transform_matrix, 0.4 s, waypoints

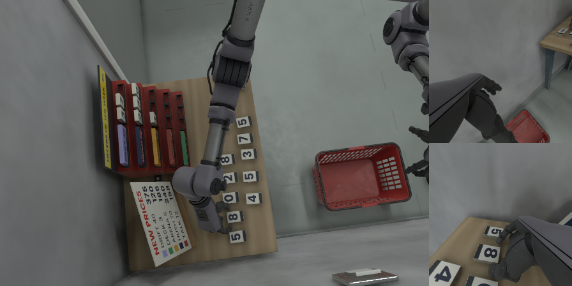R 583 -226 21, -10 49 -86, 99 11 -6, 27, tips 15 17 125, 23 75 126, 5 43 74, -11 40 66, -27 38 59. L 334 257 187, -17 -8 -98, -98 -10 18, 96, tips 15 12 123, 26 -105 124, 5 -106 125, -16 -106 122, -40 -102 103. Base. Camera 590 -263 1101, -22 -3 -98, -13 99 0
right matrix: -0.071 0.992 -0.104 0.583 0.863 0.114 0.492 -0.226 0.500 -0.055 -0.864 0.021; gripper: 0.027; thumb: 0.015 0.017 0.125; index: 0.023 0.075 0.126; middle: 0.005 0.043 0.074; ring: -0.011 0.040 0.066; little: -0.027 0.038 0.059
left matrix: 0.115 -0.979 -0.170 0.334 -0.991 -0.102 -0.083 0.257 0.064 0.178 -0.982 0.187; gripper: 0.096; thumb: 0.015 0.012 0.123; index: 0.026 -0.105 0.124; middle: 0.005 -0.106 0.125; ring: -0.016 -0.106 0.122; little: -0.040 -0.102 0.103
base: 0.000 0.000 0.000

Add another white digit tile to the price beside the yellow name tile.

right matrix: -0.066 0.993 -0.100 0.582 0.866 0.107 0.489 -0.227 0.497 -0.055 -0.866 0.011; gripper: 0.005; thumb: 0.015 0.025 0.125; index: 0.022 0.064 0.126; ring: -0.011 0.041 0.066
left matrix: 0.115 -0.979 -0.171 0.334 -0.991 -0.102 -0.083 0.257 0.064 0.179 -0.982 0.187
